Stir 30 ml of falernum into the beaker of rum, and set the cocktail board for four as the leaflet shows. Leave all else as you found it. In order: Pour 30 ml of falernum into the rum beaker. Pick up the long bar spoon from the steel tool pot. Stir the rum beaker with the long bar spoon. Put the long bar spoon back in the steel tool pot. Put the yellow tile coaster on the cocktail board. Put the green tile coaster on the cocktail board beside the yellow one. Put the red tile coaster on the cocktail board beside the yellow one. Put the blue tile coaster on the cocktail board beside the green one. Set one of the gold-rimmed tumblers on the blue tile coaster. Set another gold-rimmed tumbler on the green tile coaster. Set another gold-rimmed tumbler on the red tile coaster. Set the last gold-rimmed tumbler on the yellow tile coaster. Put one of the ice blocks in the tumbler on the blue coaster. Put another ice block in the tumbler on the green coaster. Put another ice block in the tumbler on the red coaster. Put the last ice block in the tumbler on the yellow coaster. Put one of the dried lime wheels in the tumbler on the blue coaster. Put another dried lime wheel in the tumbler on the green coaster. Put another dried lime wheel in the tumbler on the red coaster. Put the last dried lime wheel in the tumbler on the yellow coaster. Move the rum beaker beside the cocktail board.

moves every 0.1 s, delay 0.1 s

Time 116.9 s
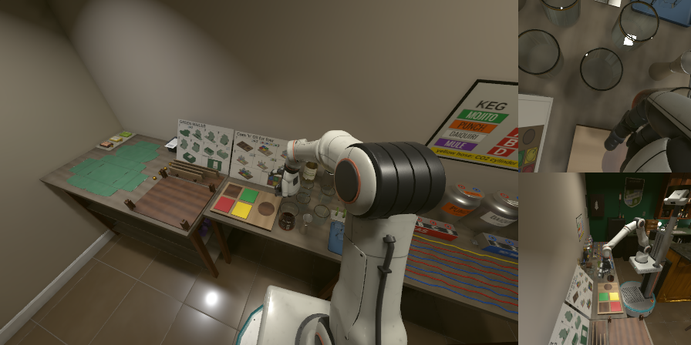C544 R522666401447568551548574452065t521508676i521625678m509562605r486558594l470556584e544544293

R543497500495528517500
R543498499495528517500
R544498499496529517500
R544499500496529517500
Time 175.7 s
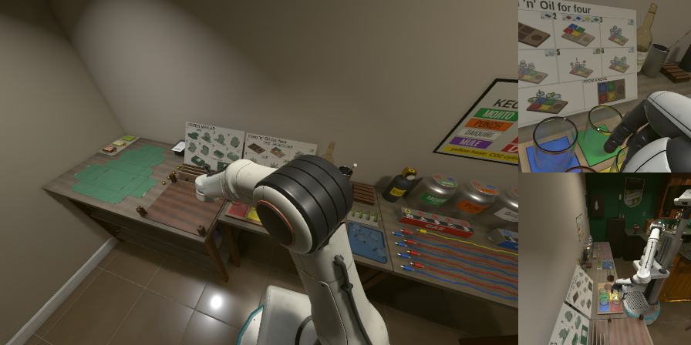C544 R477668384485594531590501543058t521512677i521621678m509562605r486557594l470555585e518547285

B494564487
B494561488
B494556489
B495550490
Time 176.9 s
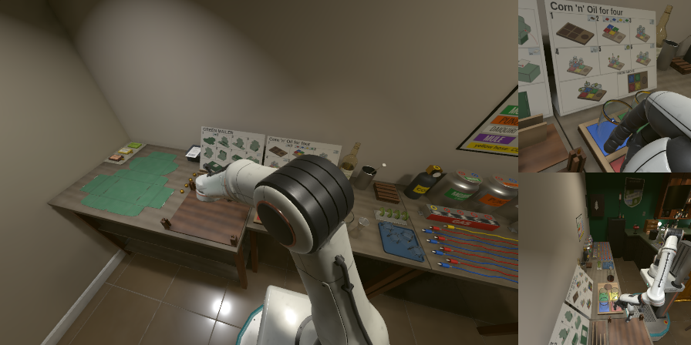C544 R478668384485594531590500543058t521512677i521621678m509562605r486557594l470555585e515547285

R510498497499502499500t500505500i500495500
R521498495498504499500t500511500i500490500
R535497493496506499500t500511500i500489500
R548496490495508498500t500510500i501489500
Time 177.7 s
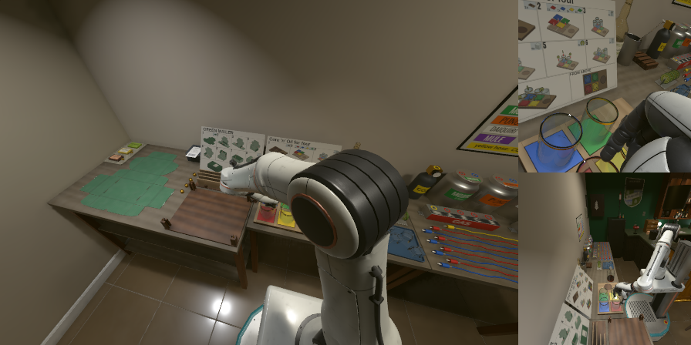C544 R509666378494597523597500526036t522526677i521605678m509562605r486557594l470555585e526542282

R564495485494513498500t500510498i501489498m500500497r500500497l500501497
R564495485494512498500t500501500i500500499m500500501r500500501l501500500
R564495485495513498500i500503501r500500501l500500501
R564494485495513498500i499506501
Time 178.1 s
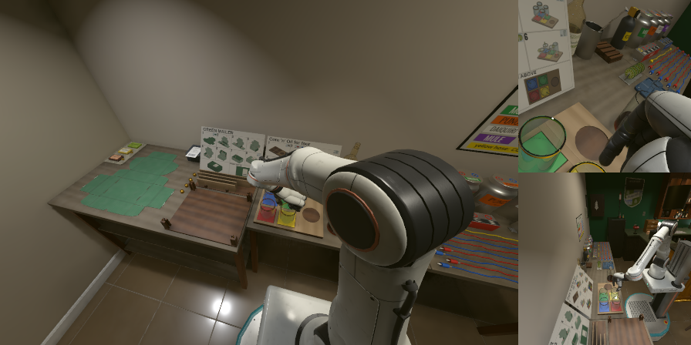C544 R537664371498599515600501508028t522531676i522600677m509562604r486557593l470556584e535539279

R564494483496513499500
R565494483497513499500
R565496482497513499500
R566496483497513499500
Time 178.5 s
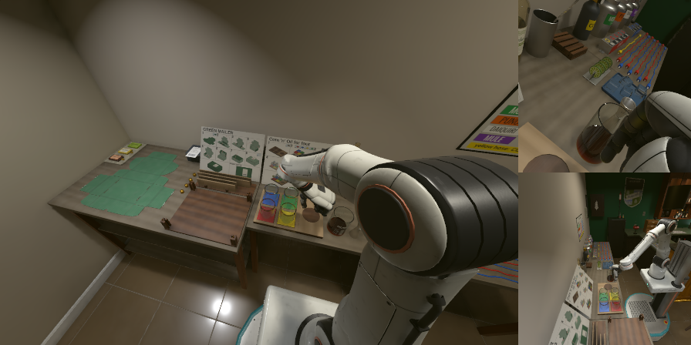C544 R565662365500600509599501489033t522529677i521604678m509562606r486557594l470556585e542537275

R566497482498513500500
R565498482499512500500
R565499481499512499500
R564500481499511499500
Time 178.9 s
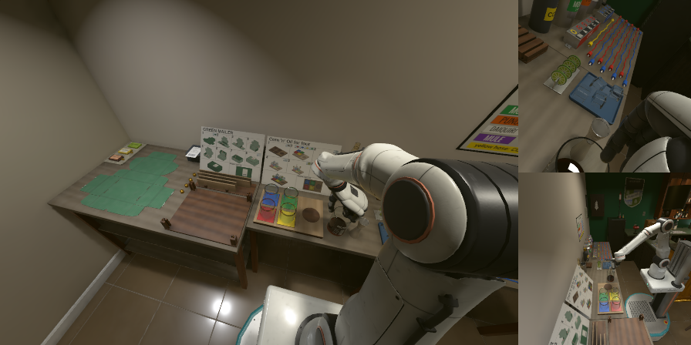C544 R592661357498600507596503471033t522529677i521604678m509562606r486557594l470556585e549537274

R565503480500509499500
R564505480499507499500
R563509480499505498500
R561513482498503497500
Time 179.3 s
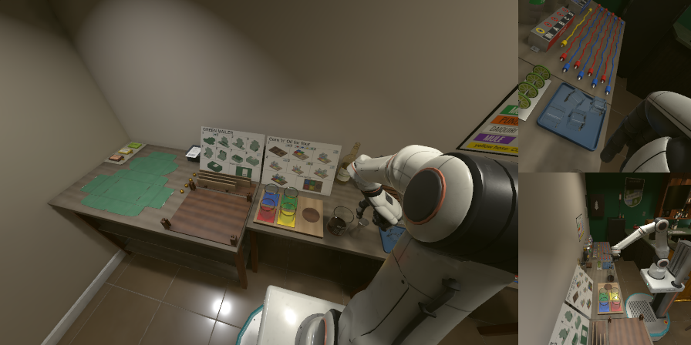C544 R620663349498600506591505459033t522529677i521604678m509562606r486557594l470556585e556538276

R555518484497501497500
R545519487496499498500
R531516491497498498500
R519510494498498498500
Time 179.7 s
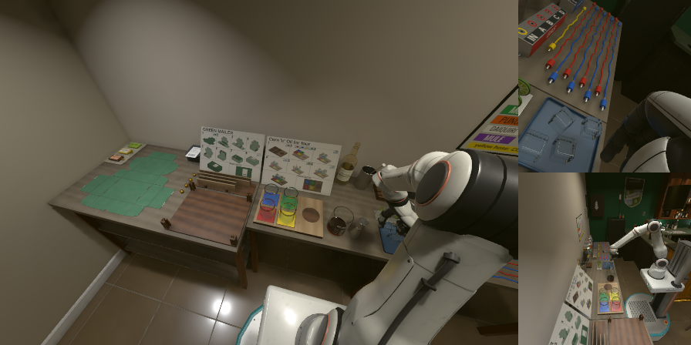C544 R642671343498600501591502459033t522529677i521604678m509562606r486557594l470556585e566542282

R509504497
hold
hold
hold
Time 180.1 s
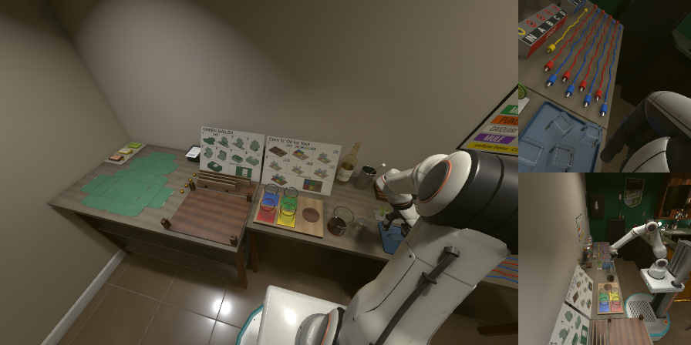C544 R646673342499600500592501460033t522529677i521604678m509562606r486557594l470556585e569543284

hold
hold
R499500500
hold
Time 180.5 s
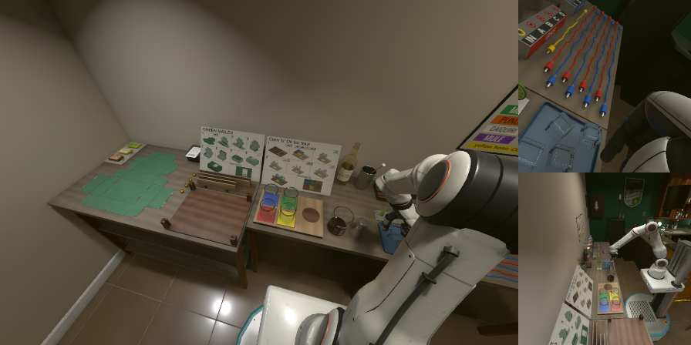C544 R646673342500600500592500460033t522529677i521604678m509562606r486557594l470556585e569543284

R499499499
hold
hold
R505501506501498500500
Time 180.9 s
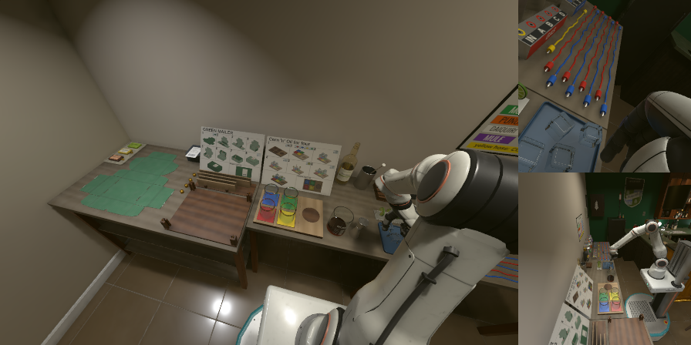C544 R645673342500600500592500460033t522529677i521604678m509562606r486557594l470556585e569543284

R511504514501496499500
R518508525501493499500
R523511533501491499500
R526519535500489499500
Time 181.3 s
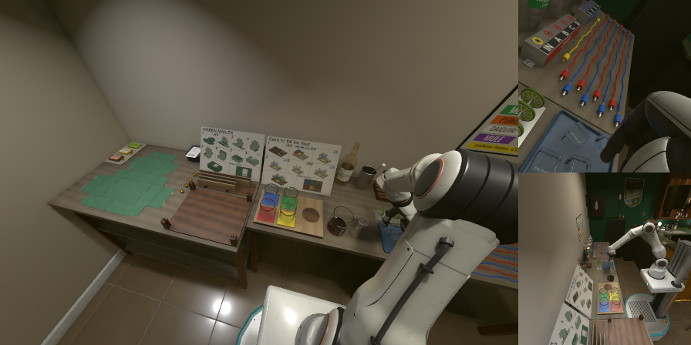C544 R651676350500600501595500468033t522529677i521604678m509562606r486557594l470556585e572546288

R524527533500489500500
R515532521500492500500
R505531507
R500525500
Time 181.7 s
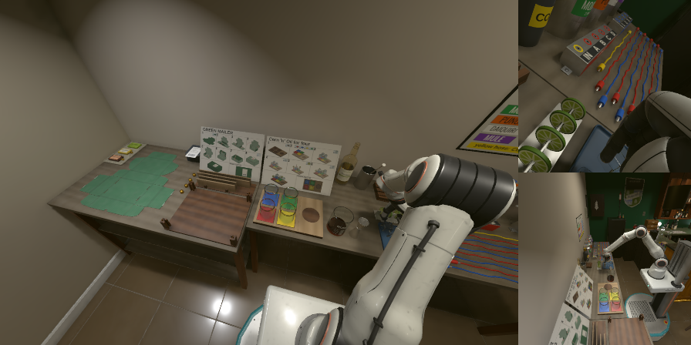C544 R659688362499600499598501480033t522529677i521604678m509562606r486557594l470556585e580556298

R499517499
R499508499
hold
hold
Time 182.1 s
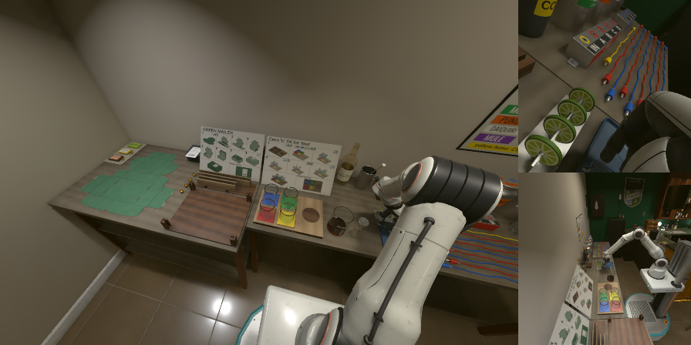C544 R659694362500600500598500480033t522529677i521604678m509562606r486557594l470556585e583560302

R500499500
Rt500505500i500497500
Rt500507500i500495500
hold
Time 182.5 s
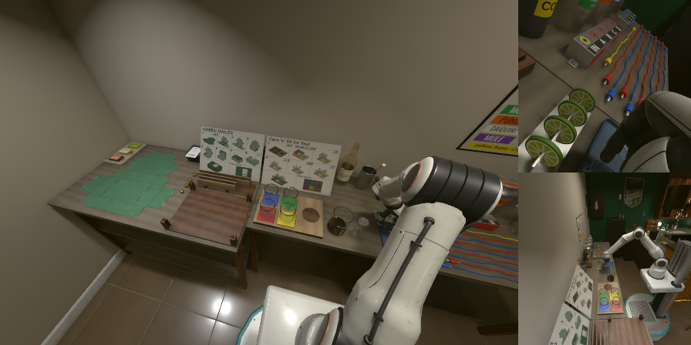C544 R660694362500600500598500480030t522531677i521603678m509562606r486557594l470556585e583560302

Rt500505500i500495500
Rt500505500i500495500
Ri500495500
Rt500504500i500495500
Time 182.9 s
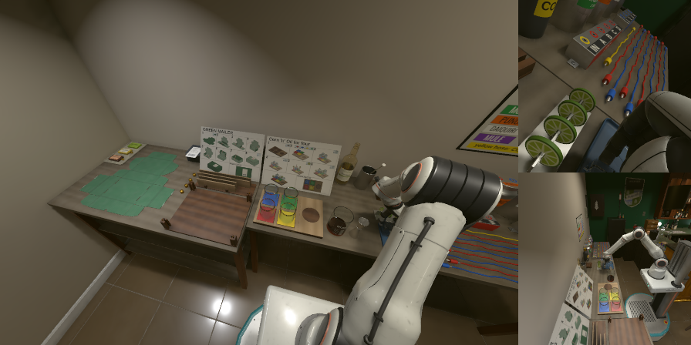C544 R660694362500600500598500480021t522538677i522597678m509562606r486557594l470556585e583560302

Rt500502499i500497499
Rt500507498i501493498m500500497r500500497l501500497
Rt500512497i501489497m500499495r500500496
R499498499i501489497r500500496l501501496
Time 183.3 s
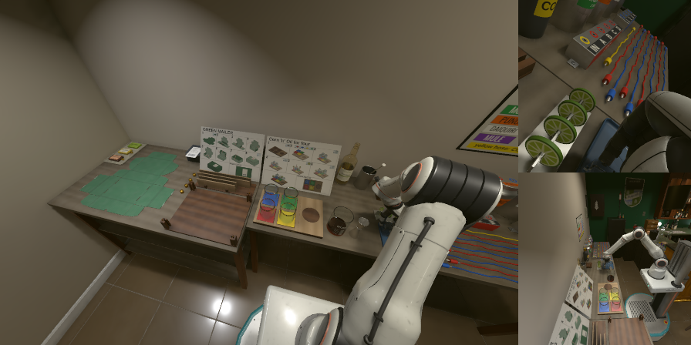C544 R660694362500600500598500480019t522538677i522596678m509562604r486557592l470556584e583560302

R499489499t501512497i501489497m500500495r500500496l501501496
R498479500t501512497m500500495r500500496
R491466503r500500496l501501497
R482458507500498499500m500500496r500501496l500501497
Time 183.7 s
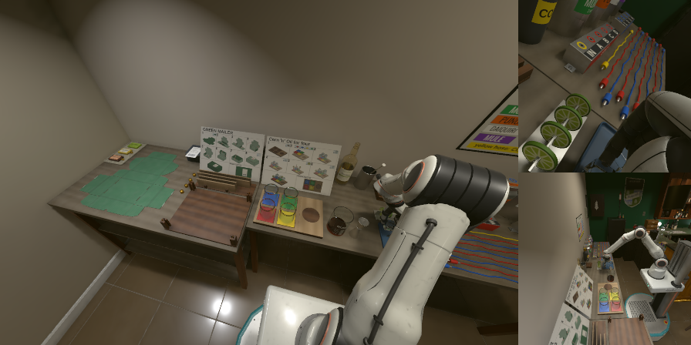C544 R659690362500600500598500480018t521539676i521595677m509562598r486557588l470557579e581558300

R465461514500496499500m500500496r500501496l500501497
R450471519500494500500m500500496r499501496l500501497
R443479523499492501500i502488498m500500496r499501496l500501497
R442482524499491502500
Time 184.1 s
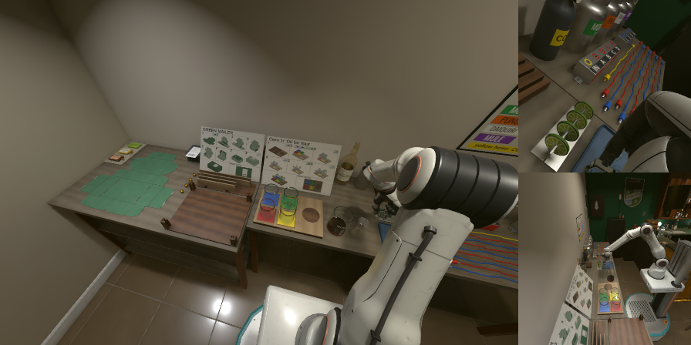C544 R642674369502600501599498487018t521540676i521596677m510561593r486558583l470558575e571549294

R441485523499490502500m500501497r500502498l500501498
R439485523499489502500
R439486521500489502500m500502499r500502499
R439486521500488502500
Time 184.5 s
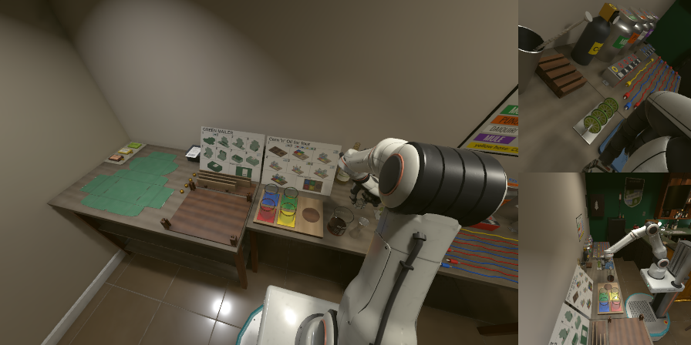C544 R617667379501600500600499502018t521540676i522596678m510562590r486560580l469559573e560545292

R438486520500487502500
R438487519500487502500
R438487516499487502500
R437487516500486502500
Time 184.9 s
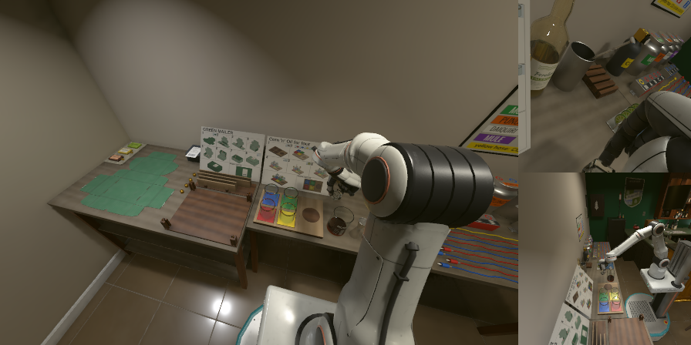C544 R593662386501600500598499518019t521540676i522596678m510564590r486560580l469559573e551542289

R437486516500485501500
R437487515500485501500
R437487515501485502500
R437487515501485502500
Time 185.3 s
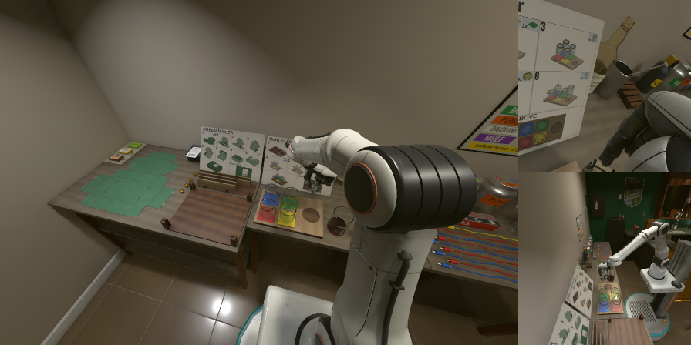C544 R563656394501600499591499541019t521540676i522596678m510564590r486560580l469559573e544541287

R438487513501485502500
R436489513502485502500
R436492514502485502500
R438497513501485501500
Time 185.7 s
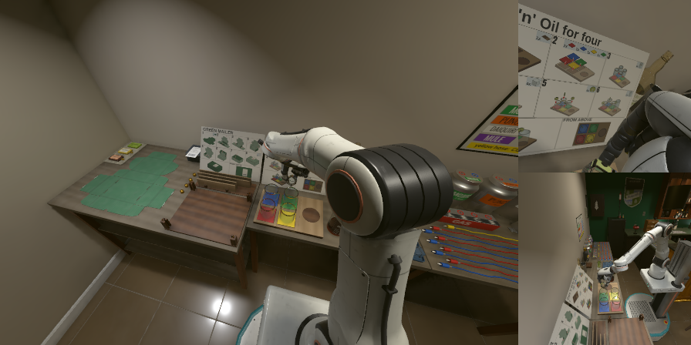C544 R535651400500600501580499560019t521540676i522596678m510564590r486560580l469559573e538541286

R452511510500488501500
R468523506499491501500
R485526503499495501500
R496518501
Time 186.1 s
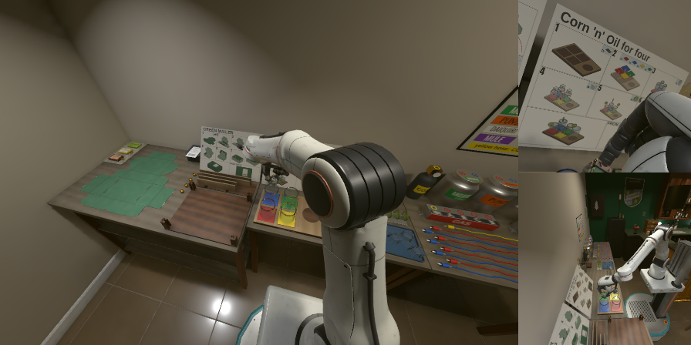C544 R517657404501600500569499572019t521540676i522596678m510564590r486560580l469559573e531544291

R500509499t502511498i501488497m500501499r499501499
hold
R501499499
hold
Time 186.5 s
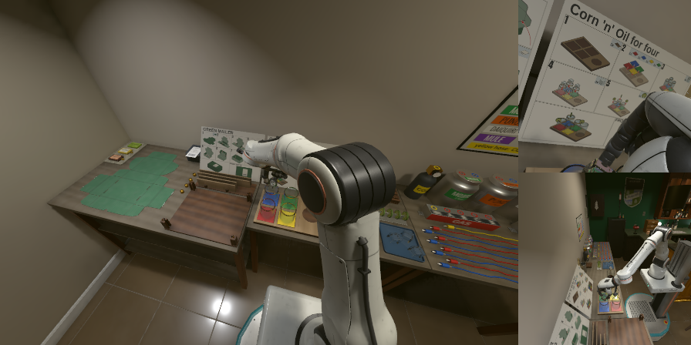C544 R516661404500600500569500572019t522539676i521595678m510564589r485561580l469560573e530546293

hold
hold
hold
R501499498
